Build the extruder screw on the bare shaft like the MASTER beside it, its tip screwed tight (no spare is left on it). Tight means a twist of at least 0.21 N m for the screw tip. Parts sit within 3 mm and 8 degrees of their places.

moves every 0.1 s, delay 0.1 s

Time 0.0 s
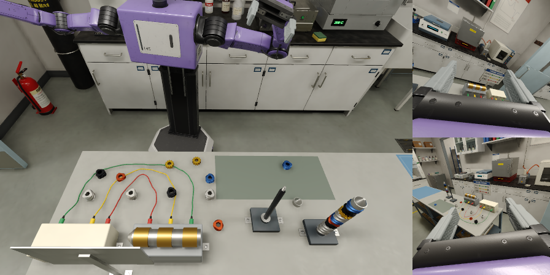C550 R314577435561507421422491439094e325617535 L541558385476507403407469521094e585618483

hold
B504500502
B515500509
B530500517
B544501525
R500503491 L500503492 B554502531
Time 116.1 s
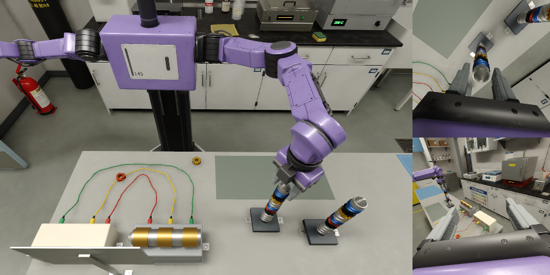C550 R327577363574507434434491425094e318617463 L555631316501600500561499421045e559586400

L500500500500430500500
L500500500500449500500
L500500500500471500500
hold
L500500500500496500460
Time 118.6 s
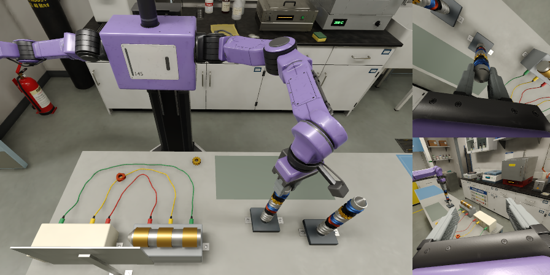C550 R327577363574507434434491425094e318617463 L555631316499600500404499471029e559583400

L500499500500573499500
L500499500500573499500
L500499500500573499500
L500499500500573499500
L500499500500573500500
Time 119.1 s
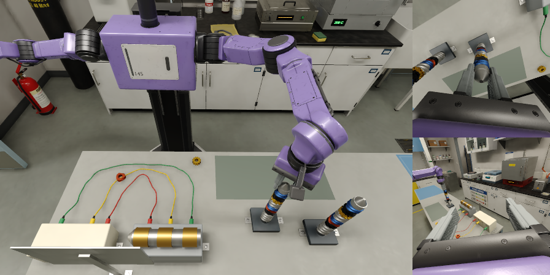C550 R327577363574507434434491425094e318617463 L555631316500600500424500565029e558582400

L500499500500573500500
L500499500500574500500
L500499500500574500500
L500499500500573500500
L500499500500569500500
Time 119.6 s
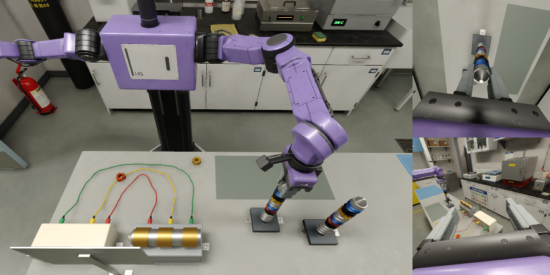C550 R327577363574507434434491425094e318617463 L555632316500600501516500599029e557581400

L500499500500551500500
hold
hold
hold
hold
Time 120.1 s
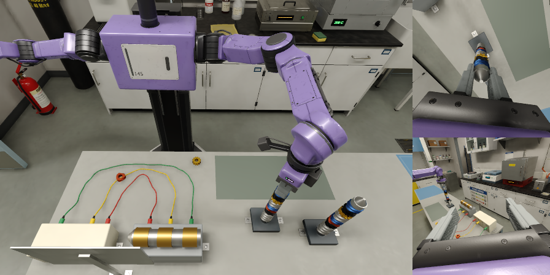C550 R327577363574507434434491425094e318617463 L555632316500600501564500576029e557581400

hold
L500498500500500500516
hold
hold
L500500501
L500501501500488500500
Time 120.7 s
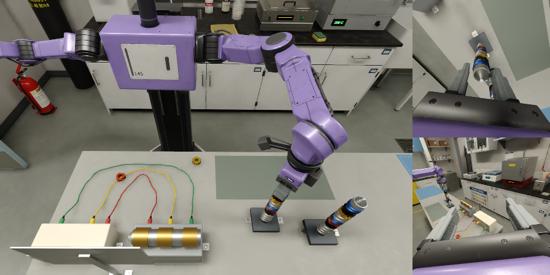C550 R327577363574507434434491425094e318617463 L555631316500600500565500576045e556580400

L500501501500468500500
L500500500500448500500
L500500500500436500500e502505500
L500500500500431500500
L500500500500430500500
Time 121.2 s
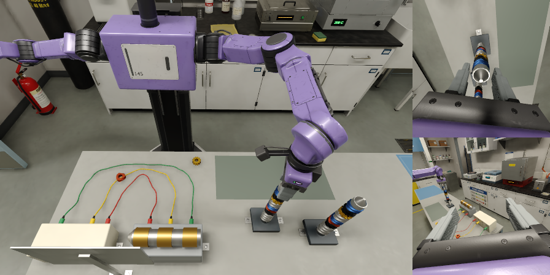C550 R327577363574507434434491425094e318617463 L555631316500600501525499597045e557581400

L500500500500429500500
L500500500500429500500
L500500500500429500500
L500500500500429500500
L500500500500429500500
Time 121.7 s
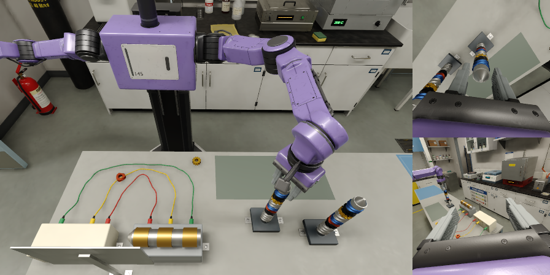C550 R327577363574507434434491425094e318617463 L555631316500600500434499575045e557582400

L500500500500429499500
L500500500500429499500
L500499500500429500500
L500499500499429500500
L501500500499429500500
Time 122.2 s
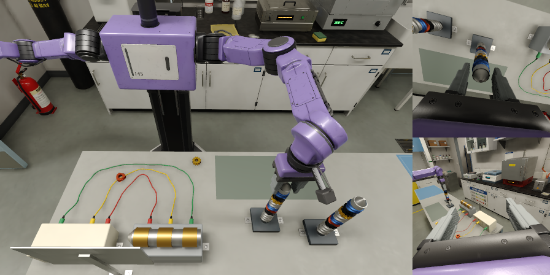C550 R327577363574507434434491425094e318617463 L555631316500600500401500486045e558583400

L500500500500429500500
L500500500500429500500
L500500500500429500500
L500500500500430500500
L500500500500430500500
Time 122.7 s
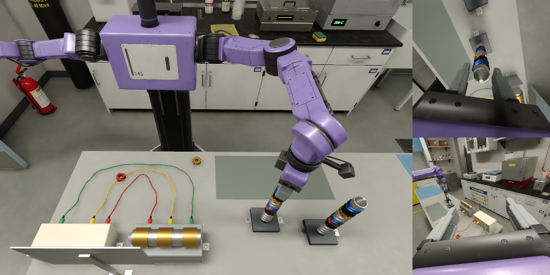C550 R327577363574507434434491425094e318617463 L555631316500600500456500410045e558584400

L500500501500429500500e502507499
L500500501500429500500
L500500500500429500500
L500500500500429500500
L500500500500429500500
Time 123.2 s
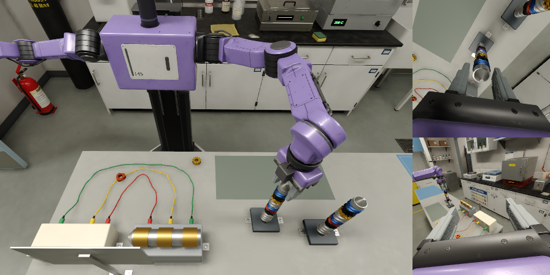C550 R327577363574507434434491425094e318617463 L555631316501600500550499414045e559586400

L500500500500429500500
L500500500500429500500
L501500500500441500500
L500500500500462500500
hold
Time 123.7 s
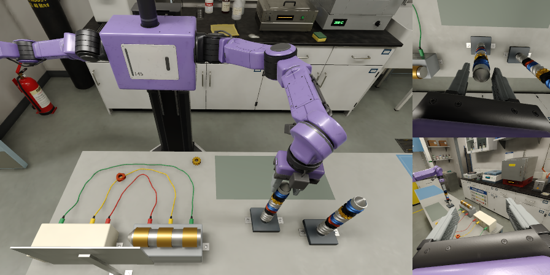C550 R327577363574507434434491425094e318617463 L555631316501600500600499492045e559588399

hold
L500500501500498500460
L500500501500499500460
L501500500499500500460
L500500500500500500490
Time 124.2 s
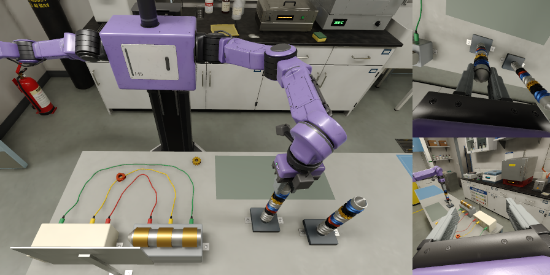C550 R327577363574507434434491425094e318617463 L555631316501600500600499508029e559588399

L500500500500512500490
L500500500500533500490
L500500500500553500500
L500500500500564500500
L500500500500569500500
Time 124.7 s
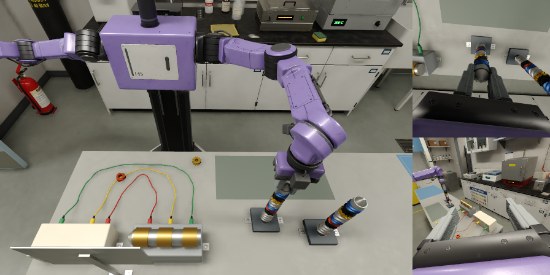C550 R327577363574507434434491425094e318617463 L555631316501600500598499481029e559587399

L500500500500570500500
L500500500500571500500
L500499500500571500500
L500499500500571500500
L500499500500571500500
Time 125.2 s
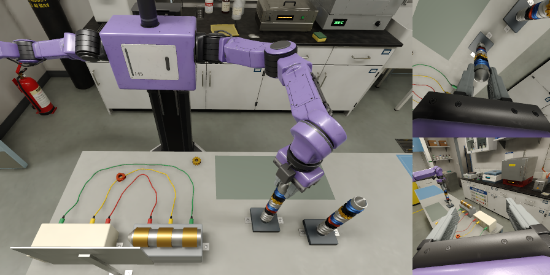C550 R327577363574507434434491425094e318617463 L555631316500600499540499409029e559586400

L500499500500571500500
L500499500500571500500
L500499500500571500500
L500499500500571500500
L500499500500571499500
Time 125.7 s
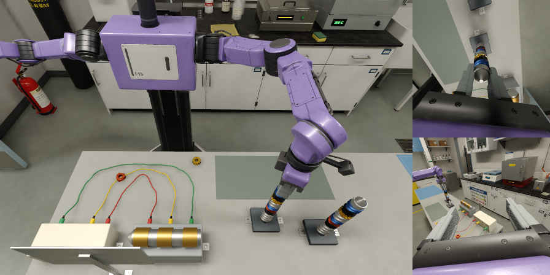C550 R327577363574507434434491425094e318617463 L555631316500600499446499416029e559584400

L500499500500571499500
L500499500500571499500
L500499500500571499500
L500499500500571499500
L500499500500571499500
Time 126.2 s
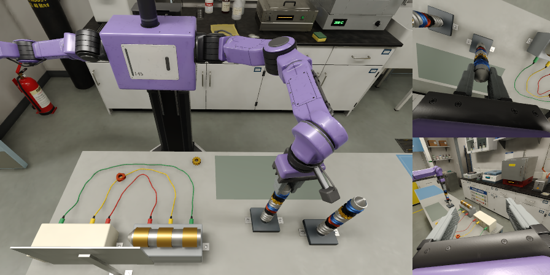C550 R327577363574507434434491425094e318617463 L555631316499600500400499498029e558583400

L500499500500571499500
L500499500500571499500
L500499500500571500500
L500499500500571500500
L500499500500571500500
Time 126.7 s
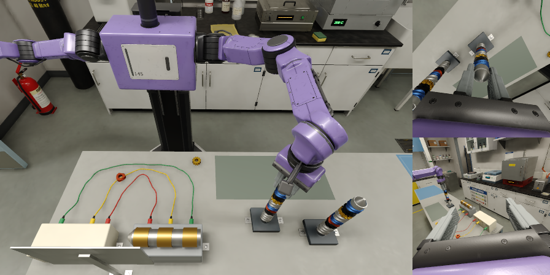C550 R327577363574507434434491425094e318617463 L555631316500600500442499582029e557582400

L500499500500571500500
L500499500500571500500
L500499500500571500500
L500499500500559500500
L500499500500538500500
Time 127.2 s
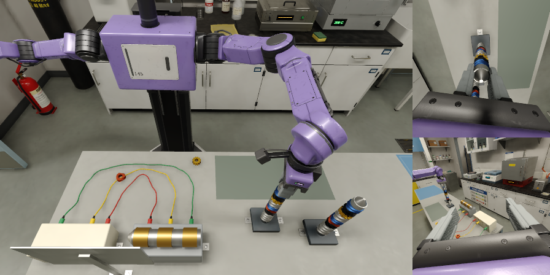C550 R327577363574507434434491425094e318617463 L555631316500600501536499593029e557581400

L500499500500519500500
hold
hold
hold
hold
